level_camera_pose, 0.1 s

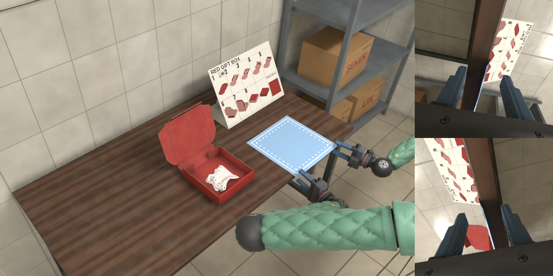R 593 1216 1259, -80 0 61, 0 100 0, 48. L 394 1216 1081, -54 0 84, 0 -100 0, 48. Base. Camera 1214, 0 68 74, 100 0 0
R648804565420500561500600500048 L599804520446500584500400500048 B500500500

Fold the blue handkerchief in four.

R646804566421500561500600500048 L598804522446500584500400500048
